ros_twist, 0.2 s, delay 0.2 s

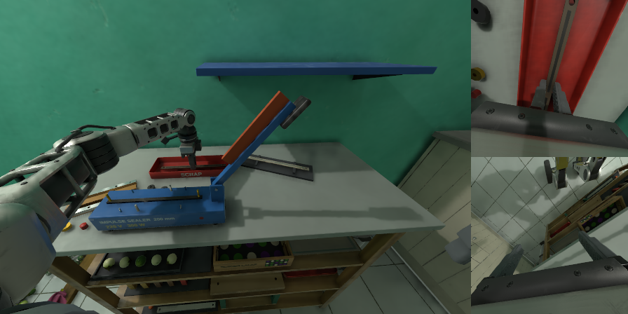R 319 -250 221, 0 0 -100, 0 100 0, 110. L 551 404 26, 0 0 -100, 90 44 0, 15. Base. Camera 122 34 428, 77 32 -56, 38 -93 0

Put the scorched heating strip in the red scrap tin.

right_twist: {linear: {x: 0.000, y: 0.000, z: 0.000}, angular: {x: 0.00, y: 0.00, z: 0.00}}
right_gripper: {position: 0.110}
left_twist: {linear: {x: 0.000, y: 0.000, z: 0.000}, angular: {x: 0.00, y: 0.00, z: 0.00}}
left_gripper: {position: 0.000}
cmd_vel: {linear: {x: 0.000, y: 0.000}, angular: {z: 0.00}}
